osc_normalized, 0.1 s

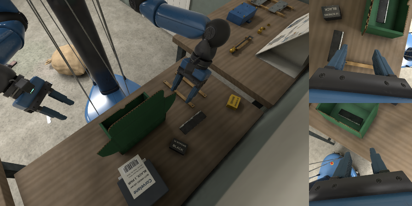R 445 -148 145, 35 46 -82, 80 -60 0, 46. L 560 244 113, 12 -45 -88, -97 -26 0, 63. Base. Camera 793 23 586, -45 21 -87, 46 89 -3

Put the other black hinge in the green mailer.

[0.000, 0.000, 0.000, 0.000, 0.000, 0.000, 0.02, -0.001, -0.001, 0.002, 0.000, 0.000, 0.000, -0.34, 0.053, -0.007, 0.018]
